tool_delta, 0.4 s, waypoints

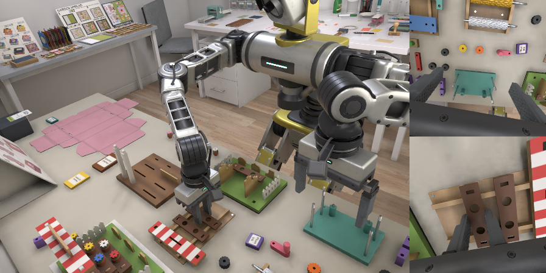R -74 597 557, 0 100 0, -69 0 -72, 25. L 177 420 401, 0 100 0, -63 0 78, 110. Base. Camera 617, -6 54 84, 99 12 0

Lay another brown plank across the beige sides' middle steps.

R500497478500500500475 L500500500 B500500500
